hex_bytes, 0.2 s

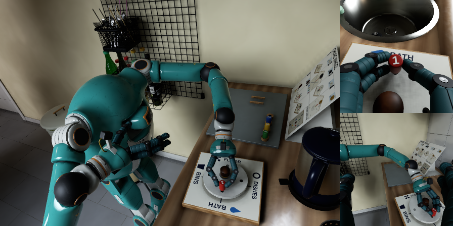R -136 424 499, 62 7 78, 78 -4 -62, 126, tips 0 -75 146, 12 74 147, -12 74 147. L 74 691 504, -19 59 -78, -97 0 24, 16, tips 0 16 145, 12 -17 146, -12 -17 146. Base. Camera 777, -9 59 80, 99 15 0

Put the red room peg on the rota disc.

8008008008008008000008008008008008008008008008007DD80580E80F7D5813FDD800800800800800800800800800800800800
